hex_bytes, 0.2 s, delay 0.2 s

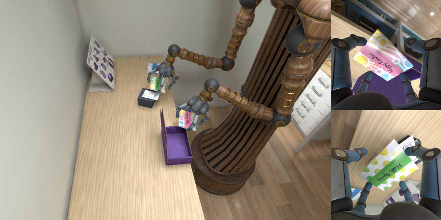R 4 982 1177, -31 95 -5, -95 -30 6, 135, tips 0 -77 179, 79 0 179, 0 78 179, -79 0 179. L 198 982 844, -30 95 -5, 95 30 -11, 135, tips 0 78 179, 79 0 179, 0 -77 179, -79 0 179. Base. Camera 1107, 3 73 68, 100 -5 0

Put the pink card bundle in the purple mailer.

8057FD7FC8008008004ED8008008008008008008008008008008008007FC8047FE8008008004F48008008008008008008008008008008008007EE834800
